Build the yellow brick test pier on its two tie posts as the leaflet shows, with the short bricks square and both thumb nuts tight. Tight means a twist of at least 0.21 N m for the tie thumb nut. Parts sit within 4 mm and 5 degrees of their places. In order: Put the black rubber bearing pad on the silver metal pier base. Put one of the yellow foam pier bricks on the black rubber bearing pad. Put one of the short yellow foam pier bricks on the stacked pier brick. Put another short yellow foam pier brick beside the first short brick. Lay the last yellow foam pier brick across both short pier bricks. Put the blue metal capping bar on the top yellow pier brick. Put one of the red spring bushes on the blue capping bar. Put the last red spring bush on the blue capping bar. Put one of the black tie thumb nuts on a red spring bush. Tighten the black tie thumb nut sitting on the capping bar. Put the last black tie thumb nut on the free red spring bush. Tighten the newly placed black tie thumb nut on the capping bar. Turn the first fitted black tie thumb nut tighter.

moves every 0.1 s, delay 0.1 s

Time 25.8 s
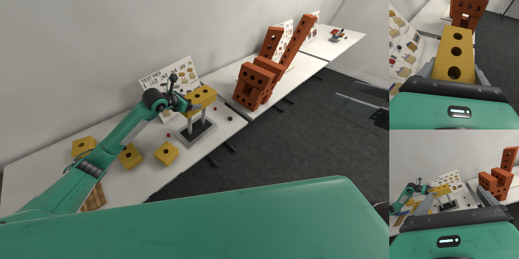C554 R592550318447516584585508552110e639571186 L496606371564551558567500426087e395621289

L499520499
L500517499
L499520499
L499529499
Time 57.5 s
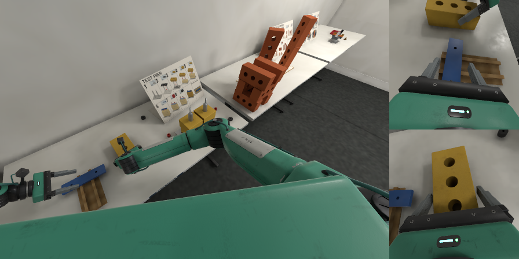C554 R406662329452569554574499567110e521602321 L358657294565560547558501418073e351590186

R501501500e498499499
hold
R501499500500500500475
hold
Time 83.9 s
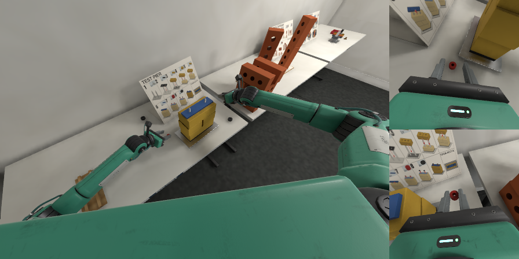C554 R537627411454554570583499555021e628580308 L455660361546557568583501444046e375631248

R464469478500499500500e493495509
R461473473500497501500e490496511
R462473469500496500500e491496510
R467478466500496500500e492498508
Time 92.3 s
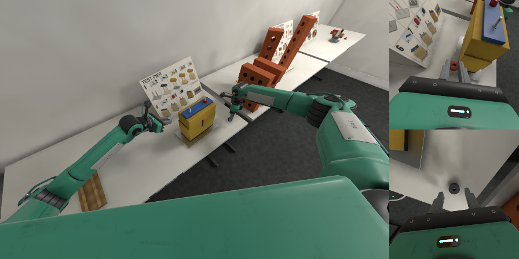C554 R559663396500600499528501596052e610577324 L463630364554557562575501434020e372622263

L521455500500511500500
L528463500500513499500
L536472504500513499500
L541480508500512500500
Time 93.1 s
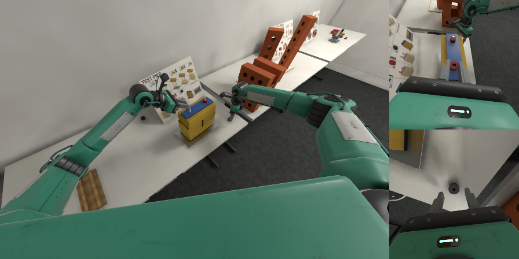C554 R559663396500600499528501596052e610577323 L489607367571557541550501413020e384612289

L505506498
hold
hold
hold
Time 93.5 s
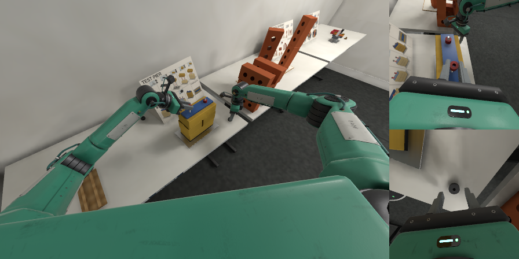C554 R559663396500600499528501596052e610577324 L492609367572557539547501412020e387613290

hold
hold
L498499499
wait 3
L500500499
L500501499
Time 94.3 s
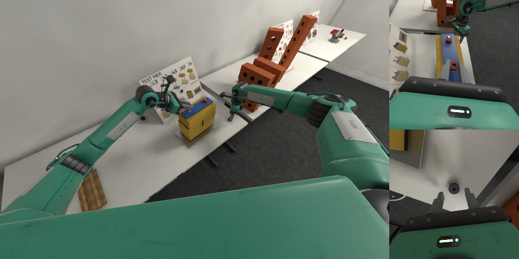C554 R559663396500600499528501596052e610577324 L492609367572557539547501412020e386613290

L500502499
L499503499
L499504499
L499505499
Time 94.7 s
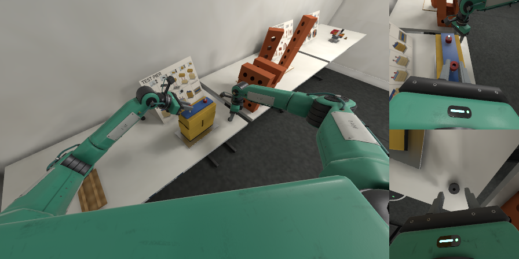C554 R559663396500600499528501596052e610577324 L492610367572557539547501412020e386613289

hold
hold
hold
L500504499
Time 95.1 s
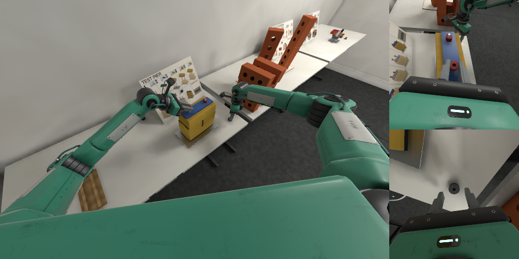C554 R559663396500600499528501596052e610577324 L492612367572557539547501412020e386614289

L500509499
L500510499
L499506499
L499503498
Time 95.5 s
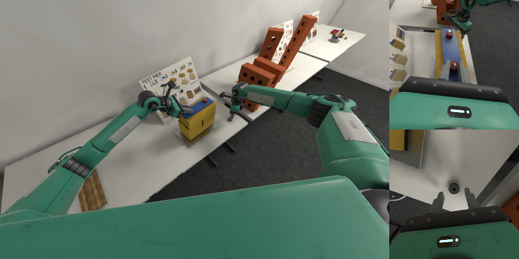C554 R559663396500600499528501596052e610577324 L492615367572557539547501412020e387615288

hold
hold
L500500499500500500518
hold
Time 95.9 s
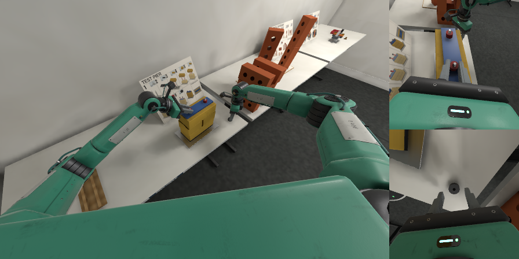C554 R559663396500600499528501596052e610577324 L492616367572557539547501412021e387616287

L500500498
hold
L496493497
L489481494499498502500
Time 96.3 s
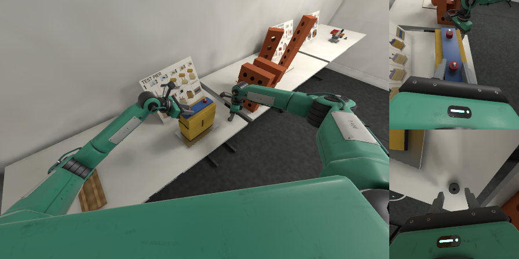C554 R559663396500600499528501596052e610577324 L492616367572557539547501412038e386616287

L478478491497495505500
L466490487495491508500
L458503486494488510503
L456510489493486510500
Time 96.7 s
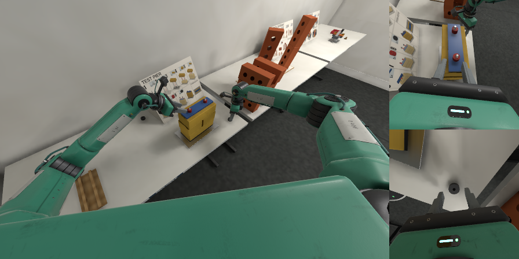C554 R559663396500600499528501596052e610577324 L481610363563565543555501417038e380611286

L456515493492486510500
L456519498492485509500
L456523503492485508500
L456526506492484507500
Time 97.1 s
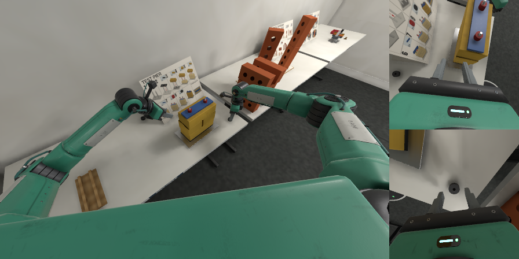C554 R559663396500600499528501596052e610577324 L462617361544577546572501431041e372608281

L456528508492484506503
L456529510493484506500
L456530511493484505500
L457532511492484505500
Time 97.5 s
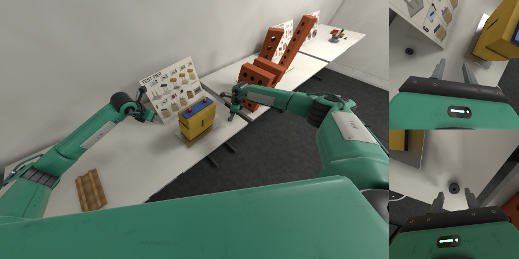C554 R559663396500600499528501596052e610577324 L444630366526585545586500449044e367607276

L458532512491483504500
L459532513492483503500
L459533513492483503503
L461532513492484503500
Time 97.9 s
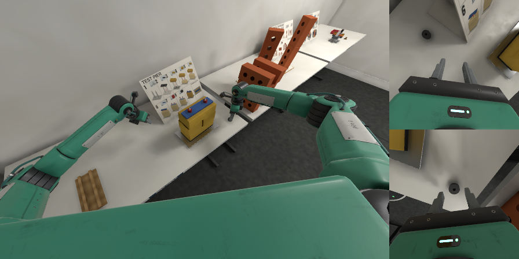C554 R559663396500600499528501596052e610577324 L425644371511592538596500472044e366608274

L465530514492484502500
L469526515492484502500
L475521516492483501500
L481516517492483500500
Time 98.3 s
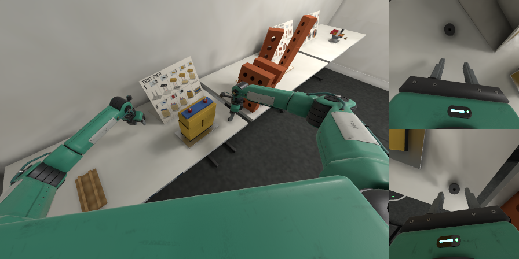C554 R559663396500600499528501596052e610577324 L411657378501596528600500496047e370609277

L487512519492483500503
L492507521492484500500
L496503522492484499500
L500500523493483498500
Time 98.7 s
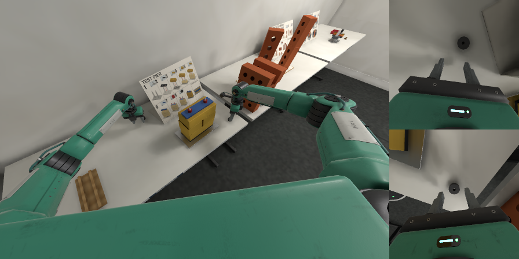C554 R559663396500600499528501596052e610577323 L406663387497599515598500521050e379608287

L503498522493483498500
L503497520494485498500
L503496517495488498500
L502497511497491498500
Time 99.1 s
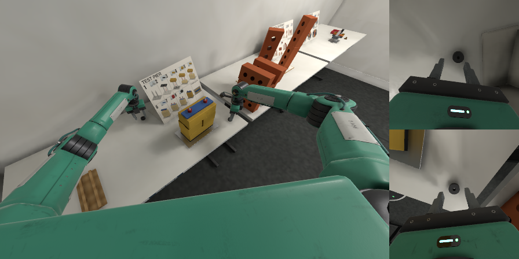C554 R559663395500600499528501596052e610577323 L406662396498600503590500543050e391603300

L502498506498495499500
hold
hold
hold
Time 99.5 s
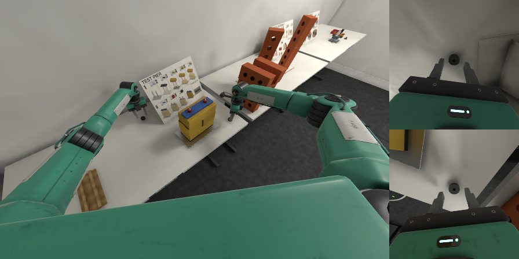C554 R559663395500600499528501596052e610577323 L407662399500600500587500549050e397599306

hold
R500509499501500499500
R500519499
R500519499
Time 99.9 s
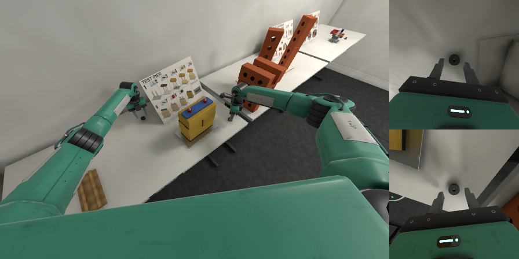C554 R559666396501600500528500596052e610578323 L407662399500600500587500549050e397599306

R500512499
R500506499
hold
R499500499 L500499499500499500500
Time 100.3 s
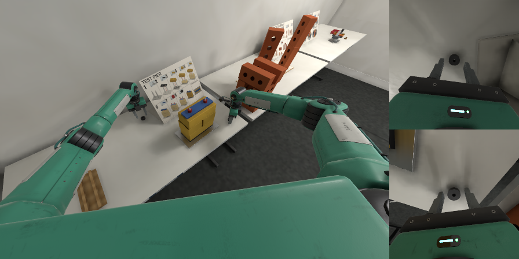C554 R560671396501600500528500596052e608581323 L407662399500600500587500549050e397599305

R499499499500500500471
hold
hold
R500499499
hold
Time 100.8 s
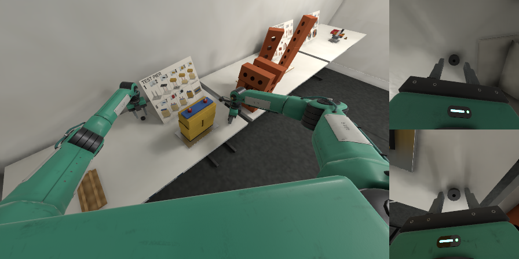C554 R559671396501600500528500596052e608581324 L407662399500600500587500549050e397599306

hold
hold
hold
R499496499
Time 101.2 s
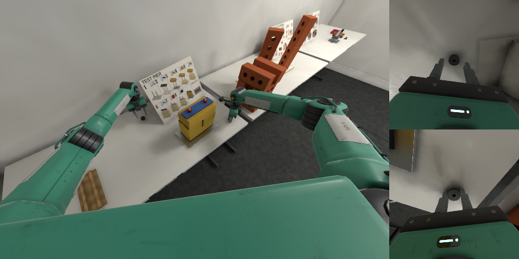C554 R559671396501600500528500596030e608581324 L407662399500600500587500549050e397599306

R499482498500499500492
R497465496500498500500e507482501
R490455490500493500500
R482452485500488500500
